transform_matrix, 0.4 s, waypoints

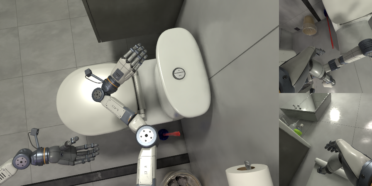R 653 -273 735, 59 -74 -33, 12 -32 94, 75, tips 15 2 125, 21 91 125, 4 92 125, -12 92 122, -28 94 108. L 337 -28 738, 18 -92 35, 35 40 85, 96, tips 15 12 123, 21 -105 124, 4 -107 125, -13 -107 122, -28 -104 102. Camera 330 -210 1583, 18 -5 -98, -18 -98 2
right matrix: 0.796 0.121 0.593 0.653 0.597 -0.319 -0.736 -0.273 0.100 0.940 -0.326 0.735; gripper: 0.075; thumb: 0.015 0.002 0.125; index: 0.021 0.091 0.125; middle: 0.004 0.092 0.125; ring: -0.012 0.092 0.122; little: -0.028 0.094 0.108
left matrix: 0.920 0.347 0.179 0.337 0.029 0.396 -0.918 -0.028 -0.390 0.850 0.354 0.738; gripper: 0.096; thumb: 0.015 0.012 0.123; index: 0.021 -0.105 0.124; middle: 0.004 -0.107 0.125; ring: -0.013 -0.107 0.122; little: -0.028 -0.104 0.102

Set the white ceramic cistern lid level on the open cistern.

done
